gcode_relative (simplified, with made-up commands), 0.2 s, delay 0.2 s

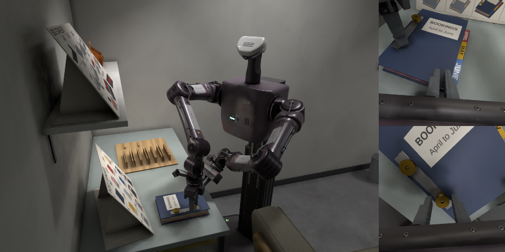R 477 34 57, 0 0 -100, -90 -43 0, 34. L 369 -47 52, 78 -16 -61, -20 -98 0, 7. Base. Camera 1115 687 834, -63 -67 -40, -73 68 0

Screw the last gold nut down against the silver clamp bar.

T1 G91 G1 X-0.3 Y0.8 Z0.9 A0.0 B0.0 C24.3 S0.5
T2 G91 G1 X0.0 Y0.0 Z0.0 A0.0 B0.0 C0.0 S8.6
